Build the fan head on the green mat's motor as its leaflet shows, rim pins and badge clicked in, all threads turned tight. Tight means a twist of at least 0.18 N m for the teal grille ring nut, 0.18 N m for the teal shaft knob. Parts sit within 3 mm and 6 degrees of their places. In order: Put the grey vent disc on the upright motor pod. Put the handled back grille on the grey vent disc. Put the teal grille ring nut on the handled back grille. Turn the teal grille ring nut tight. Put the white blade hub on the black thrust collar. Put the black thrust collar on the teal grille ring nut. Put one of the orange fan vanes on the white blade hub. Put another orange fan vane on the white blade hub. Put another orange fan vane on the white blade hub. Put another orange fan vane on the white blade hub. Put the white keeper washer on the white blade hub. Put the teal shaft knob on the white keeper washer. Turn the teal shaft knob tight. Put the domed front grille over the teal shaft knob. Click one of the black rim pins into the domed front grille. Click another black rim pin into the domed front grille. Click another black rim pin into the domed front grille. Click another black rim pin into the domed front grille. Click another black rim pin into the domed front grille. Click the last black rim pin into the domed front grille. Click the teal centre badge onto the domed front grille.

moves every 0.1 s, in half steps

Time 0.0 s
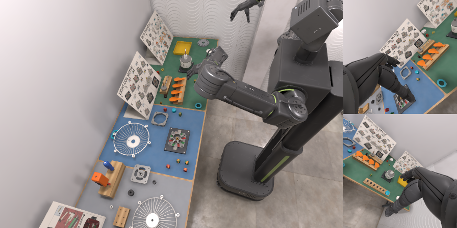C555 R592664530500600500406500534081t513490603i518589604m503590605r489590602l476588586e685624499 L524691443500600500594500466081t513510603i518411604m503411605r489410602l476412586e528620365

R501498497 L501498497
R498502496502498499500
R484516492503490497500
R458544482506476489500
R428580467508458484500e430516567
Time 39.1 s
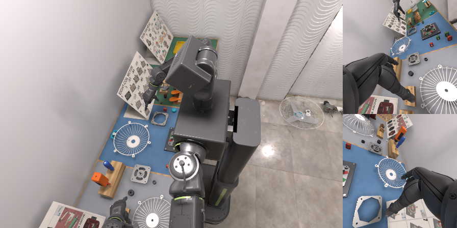C555 R453728428500600500425500434061t513489603i513589604m505537563r491533559l482532552e534670477 L438722282505600505526503404061t513510603i513411604m505463563r492466556l482467550e499650224

Rl500501498
Rm500500499r500500498
R496498499500502500500t500504501i500496501r500501498 L502500506t500491501i500509501
R476498496500508500500t500510501i500491501 L498506521t500486501i500515501
R446500494500518500500t500511501i500488501 L492516546t500485501i500516501
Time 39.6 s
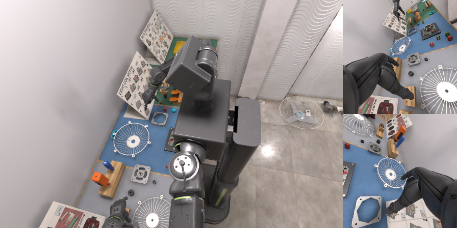C555 R452728428501600500424500435055t513493604i513584605m505537562r491534556l482533550e534672477 L438722283504600505526503404050t513503604i513419605m505463563r492466556l482467550e498650224

R412500491501528502500t500513500i500486500 L483526573499500502500t500488500i500514500
R387502488501536502500t500512500i500487500 L475532596t499487500i500514500
R370506486501542502500t500512500i500487500 L473538611t500486500i500513500
R367520485501544502500t500514500i500487500 L471540620499500502500t500488500i500512500
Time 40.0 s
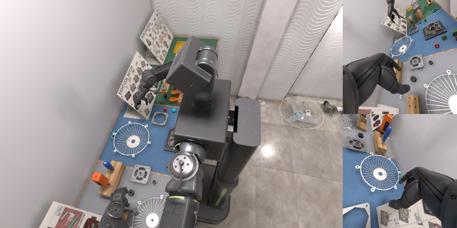C555 R435729426501600500414500450032t513508604i513568605m505537562r491534556l482533550e521687470 L434727298504600503526502404025t513487605i513437605m505463563r492466556l482467550e484653226

R373542485501542502500t500512500i500493500 L474540622t500491500i500507500
R390566487501538504500i500495500 L474538623t500492500i500504500
R410590490501530504500t500499500i500497500 L474540623501500504500t500497500i500503500e384538569
R433604492501524504500t501510497i502484496m500500499r500500498l501500498 L472540624499500504500i500501500
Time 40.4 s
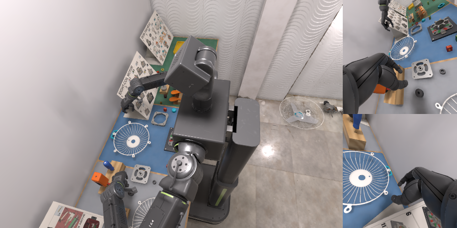C555 R415739424501600499405500470017t513519605i513560605m505537562r491534556l482533550e506699459 L429735318504600503526502403011t513477605i513444605m505464563r492466556l482467550e464660235

R459602495503516503500t500501500i500498500m500500501r500500499l501500500 L472540624t500497499i500505499m500500499r500500499l500500499
R479592498t501514497i501489497m500500499r500500499l500500499 L472540624499500504500t500499500i500501500m500499500l500501500
R492576500t499497501i498507502m500500501r500500501l500500501 L472540624t500498500i500502500m500499500
R498564501501502502500 L472540624499500504500t500494499i500505499m500500499r500500499l500500499
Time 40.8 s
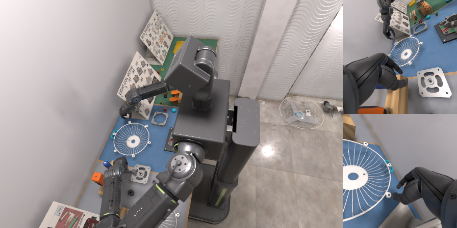C555 R408755423500600500403500477004t513527603i514550604m505537562r491534555l482533550e503705451 L423742339502600502526501403009t513476604i513446605m505463562r492466555l482468550e447668251

R500552500 L472540622t500499500i499500500m500501500r500501500l500499500
R502540499 L472542616499500504500i500499500r500500501
L478552600m500500501r500500501l500500501
L483562575
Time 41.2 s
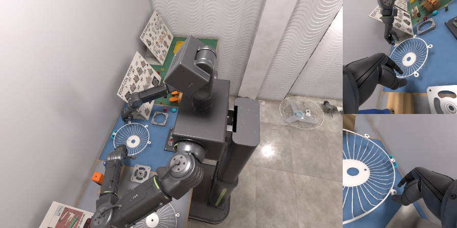C555 R408763423499600500403499477014t512521604i513558605m505537563r492534556l482533550e502707449 L418750359501600501525500403007t513474604i513447605m505464562r492466556l482467550e438677269

L491572544t500501500e490540563
L495572520
L497562505
L500546500
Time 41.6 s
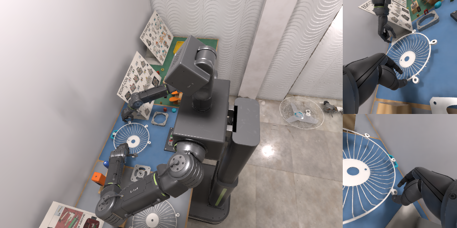C555 R408763423499600500403499478014t512520604i513558605m505537563r492534556l482533550e503708449 L417762365501600501525501403008t513475604i513446605m505463563r492466556l482467550e437683278

L501526498
hold
hold
L502500499
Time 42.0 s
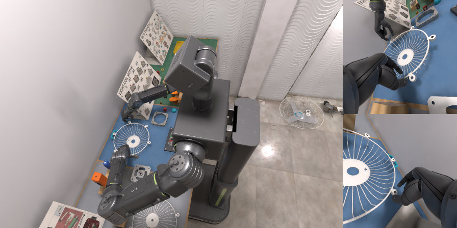C555 R408763423499600500403499478014t512520604i513558605m505537563r492534556l482533550e503708449 L417765365500600501526501403008t513475604i513446605m505463563r492466556l482467550e438685279

hold
R502500499
R501508504 L502504499
R500516508 L502512499
R500524508 L502518499
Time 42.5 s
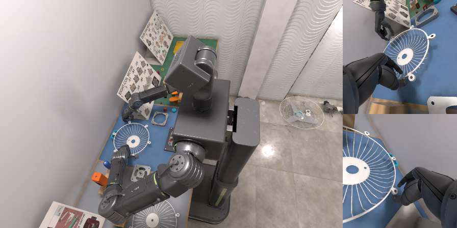C555 R408765424499600500403499477014t512520604i513558605m505537563r492534556l482533550e502708449 L417766365500600501525501403008t513475604i513446605m505463563r492466556l482467550e438685279

R501524504 L502522499
R503520497 L502520499
R504514491 L502518499
R503506489 L501512498
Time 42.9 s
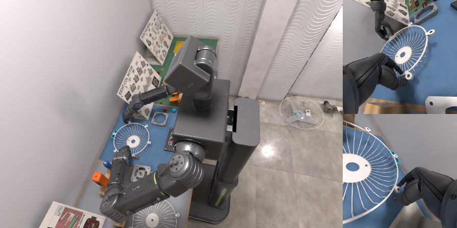C555 R408768424499600500403499478014t512520604i513558605m505537563r492534556l482533550e502709447 L417770365500600501526501403008t513475604i513446605m505463563r492466556l482467550e439687280

hold
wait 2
Rt500502500i500498500 Lt500499500
Rt500505500i500495500 Lt500495500i500503500
Ri500495500
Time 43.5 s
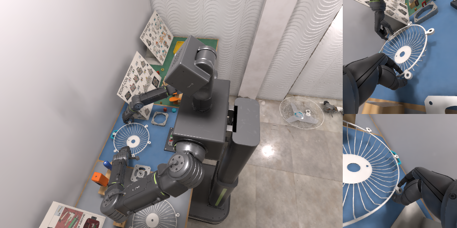C555 R408768423499600500403499478012t512522604i513556606m505537563r492534556l482533550e502709447 L417771365500600501526501403007t513474604i513447605m505463563r492466556l482467550e439688281

Rt500504500i500494500 Li500503500
Rt500504500i501494500 Lt500496500i500504500
Rt500504500i501494500 Lt500496500
Rt500502500i500499499 Lt500496500i501504500
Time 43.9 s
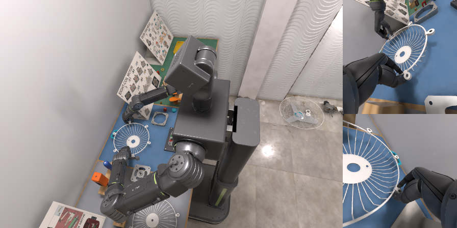C555 R408768423499600500403499478005t513526605i513551606m505537563r492534556l482533550e502709447 L417771365500600501526501403000t513469604i513451605m505463563r492466556l482467550e439688281

Rt501505498i501493497m500500499r500500499l500500499 Lt500496500i501504500
Rt501513495i502486494m500500497r500500497l500500498 Lt500496500i501504500
Rt502519493i504480492l501500498 Lt500496500i500504500
Rt502519493m500500497l501500498 Li500504500
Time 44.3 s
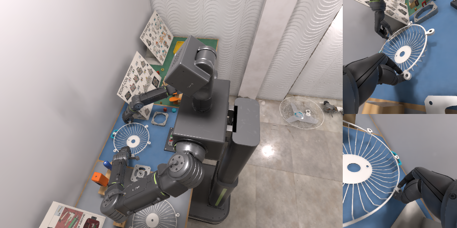C555 R408768423499600500403499478003t513528604i513548605m505537560r492534554l482533549e502709447 L417771365500600501526501403000t513465605i514454606m505463563r492466556l482467550e439688281

Rm500500497r500500498l501500498 Lt500495498i500505498m500500499r500500499
Rt502519493i504482492r500500498 Lt501486495i502514495m500500497r500500498l500500498
Rm500500497r500500498l500500498 Lt501490497i502509497r500500497l501500498
Rt501514495i503487495r500500498l500500498 Lt501493498i501507498m500500497
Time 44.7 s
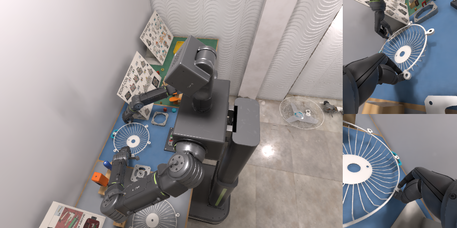C555 R408768423499600500403499478002t513528604i513548605m505537557r492534551l482533546e502709447 L417771365500600501526501403000t512464605i514456606m505463560r492466554l482467549e439688281

Rt500508497i501492497m500500497r500500498 Lt502485494i503515494m500500497r500500498l501500498
Rr500500498l500501498 Lt503477489i504523488r500500498
Rm500500498r500501498 Lm500500497r500500498l500500498
Rm500500498 Lt503477489r500500498l500500498
R502488499 L504488499m500500497r500500498
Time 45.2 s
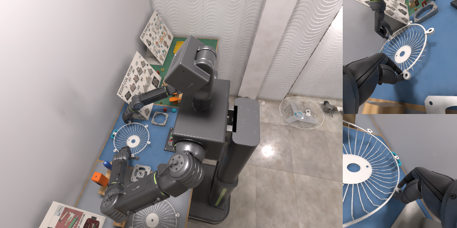C555 R408768423499600500403499478003t513527604i513548605m505537554r492534549l482534544e502709447 L417771365500600501526501403000t509462604i515459605m505463556r492466551l482467546e439688281

R502474499 L504474499r500500498l500499498
R502462499m500501499r500501499l500501499 L502460499501500502500m500500498r500500498
R502454499 L502454499m500499498r500499498l500499498
R502450499 L504450501
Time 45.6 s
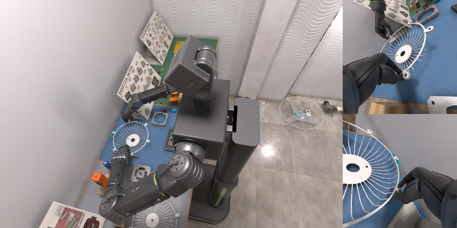C555 R408763423499600500403499478003t513527604i513548605m506538553r492535548l482535543e503708448 L417765365500600501526501403000t508462604i515459605m505463554r492466549l482466544e438686278

R502446499t500510498r500501499 L504448499l500499499
R506442498t500512497i502488496 L506444500r500499499l500499499
R510436499t501514496i503486495 L510438499
R519426501t501516494i503484493 L519426501
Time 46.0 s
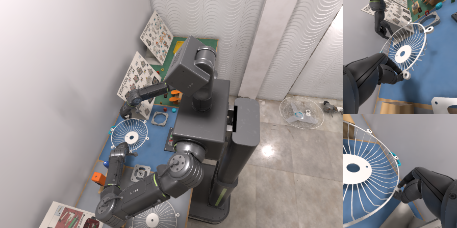C555 R409754423499600500403499478003t513528604i514549605m506538553r492536547l482535543e503706451 L417756365499600501526501403000t508462604i515459605m505462553r492465548l482465543e438682275

R530416502t501518493i503482492 L532416504r499499499e493464481
R540408503t502520492i503480490 L543406505i503519490e493462481
R551402505 L554402506e493462481
R555400505 L557400505499498498500
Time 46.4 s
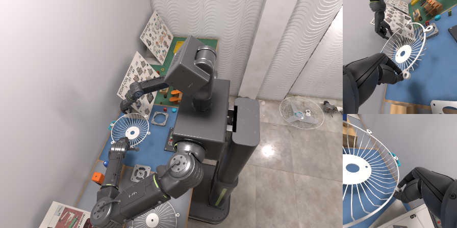C555 R413741424499600500403499478002t513528604i513548605m506538553r492536547l482535543e507701458 L422743365499600501526501403000t508462604i515459605m505462553r491464547l482465543e437676271

R557398505i504481491 L560400506
R555398505500498500500e524452543 L558398507
R555398505e520432550 L558398507
R555400510e521422552 L558400513
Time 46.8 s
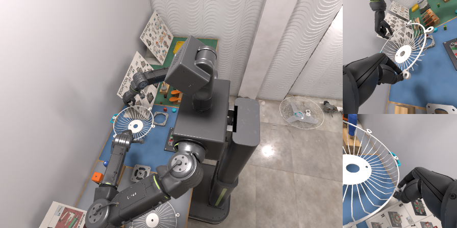C555 R424722425498600500403498477002t513528604i513548605m506538553r492536547l482535543e512693466 L433724367499600501527501404000t508462604i515459605m505462553r491464547l482465543e436670269

R553400519499498498500e526410555 L558402521500500500500
R546410539e535408551 L551410542
R538420562499496498500 L543420565500498500500
R524442585 L531442589499496498500
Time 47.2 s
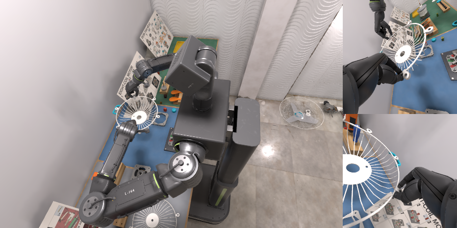C555 R432706431499600501403499476002t513528604i513548605m506538553r492536547l482535543e518678474 L441708373499600501528501404000t508462604i515459605m505462553r491464547l482465543e432664276

R509462601498494499500 L518464603
R499480608 L510480611500496500500
R491490610500496500500 L504492611500496500500e488494622
R490496600500496500500 L501496601
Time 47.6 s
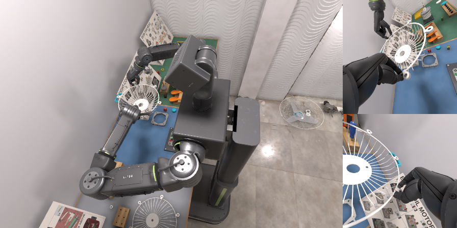C555 R432702449500600499404499473002t513528604i513548605m506538553r492536547l482535543e525669478 L443704391500600500530500405000t508462604i515459605m505462553r491464547l482465543e427663296

R491496588 L499496587502496501500
R495496566 L500496566
R496498547502498501500 L501498548502498501500
R499498525 L501498527
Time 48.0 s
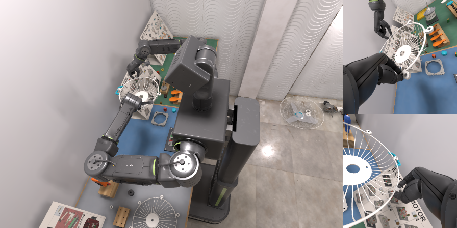C555 R430702462500600499404499472002t513528604i513548605m506538553r492536547l482535543e526668478 L443704404500600500532500405000t508462604i515459605m505462553r491464547l482465543e428662309

hold
hold
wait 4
L501500496
hold
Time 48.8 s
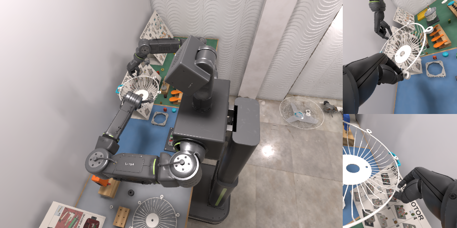C555 R430702464499600500404499471002t513528604i513548605m506538553r492536547l482535543e526668478 L443704406500600501532501405000t508462604i515459605m505462553r491464547l482465543e428663311

hold
L503498495
hold
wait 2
B494500500
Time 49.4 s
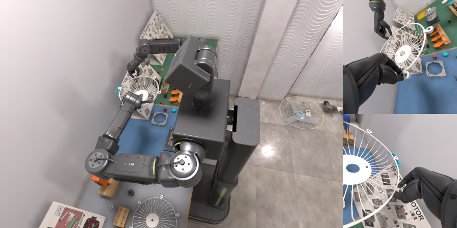C555 R430702464499600500404499471002t513528604i513548605m506538553r492536547l482535543e526668478 L442704406500600501532501405000t508461604i515459605m505462553r491464547l482465543e428663311

B480500500
B465500500
B453501500
B446501500
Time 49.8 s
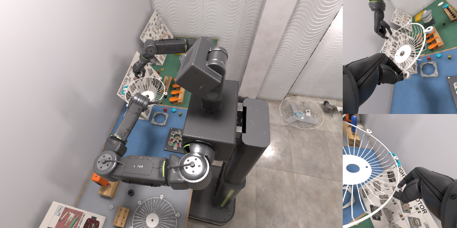C555 R442702461499600500404499471002t513528604i513548605m506538553r492536547l482535543e540667475 L455704403500600501532501405000t508461604i515459605m505462553r491464547l482465543e441662308

B444500500
B448500500
Ri503482492 B456501500
B470501499
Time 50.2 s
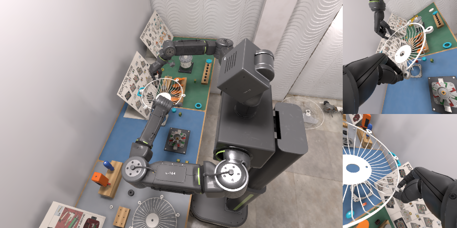C555 R466701455499600500404499471002t513528604i514548605m506538553r492536547l482535543e560668470 L478704397499600501532501405000t508461604i515459605m505462553r491464547l482465543e462663302

B486500500
B497497500
B500493500
B501488500
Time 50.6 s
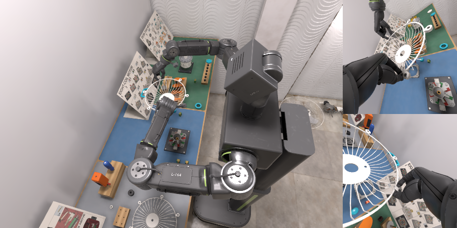C555 R468702456499600500404499472002t515529604i517548605m506538553r492536547l482535543e564668470 L480704397500600501532501405000t508462604i515459605m505462553r491464547l482465543e466663303

B501482500
B500476499
Ri500481491 B499471499
B500466499
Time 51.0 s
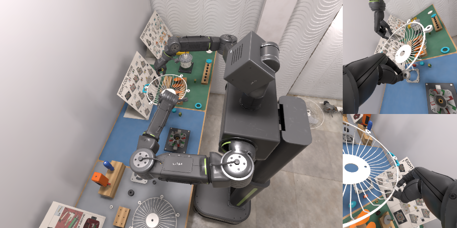C555 R471701465499600500404499472002t515529604i516548605m506538553r492536547l482535543e567668480 L483704407500600501532501405000t508462604i515459605m505462553r491464547l482465543e468663312

B500461499
B500457499
B500454500
B500450499
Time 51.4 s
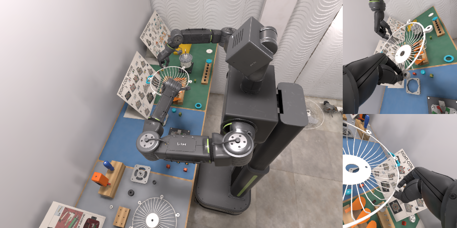C555 R475702484499600500404499472002t513529604i514548605m506538553r492536547l482535543e571668497 L487704426500600501532501405000t508462604i515459605m505462553r491464547l482465543e473663330

B500446499
B500444499
B500442499
B500440499
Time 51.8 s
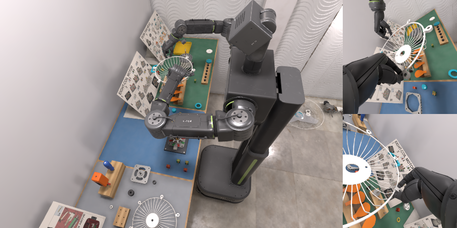C555 R481702507499600500404499472002t513529604i514548605m506538553r492536547l482535543e577668521 L493704449500600501531501405000t508461604i515459605m505462553r491464547l482465543e478663354

Rt503519492 B500438499
B500438499
B500438499
B500439499
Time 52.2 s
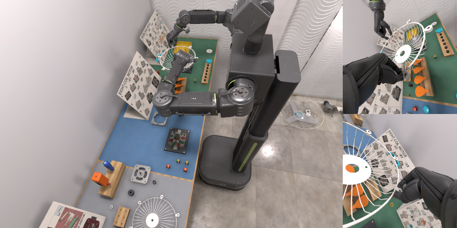C555 R488702534499600500404499472002t514529604i514548605m506538553r492536547l482535543e584668547 L500704476500600501531501405000t508461604i515459605m505462553r491464547l482465543e484663381

B500440499
B500441498
B500443498
B500445499
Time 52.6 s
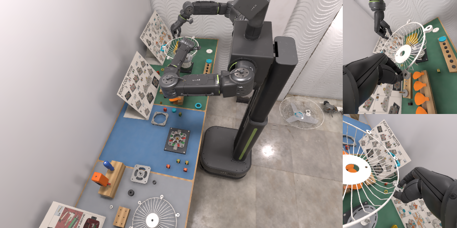C555 R495702559499600500404499473002t514529604i514548605m506538553r492536547l482535543e590668572 L506704501500600501531501405000t508461604i515459605m505462553r491464547l482465543e490663406

B500448500
B500452499
B500456499
B500460499
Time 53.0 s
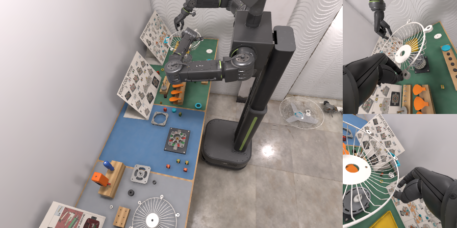C555 R500702580499600500404499473002t514529604i514548605m506538553r492536547l482535543e596668592 L511704522500600501530501405000t508461604i515459605m505462553r491464547l482465543e495663426

B500465500
B500470500
B500475499
B500480499
